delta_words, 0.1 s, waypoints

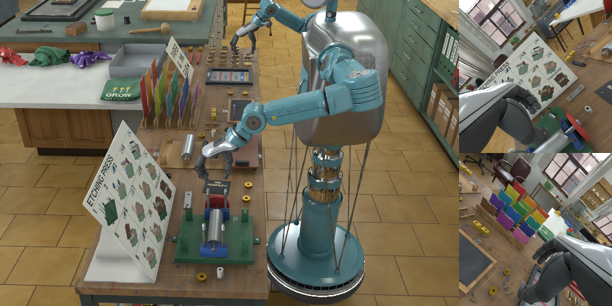R 67 739 2052, 0 100 0, -100 0 3, 60, tips 15 10 124, 21 84 125, 4 85 125. L -39 768 1106, -1 100 0, 100 1 -2, 40, tips 15 -20 125, 24 -74 125, 6 -75 125. Base. Camera 949, 0 53 85, 100 0 0

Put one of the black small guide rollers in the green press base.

R down 1t500500500i500500500m500500500 L left 2 down 16 away 86 cw 1 close 9t500495500i499503500m500503499 B500500500
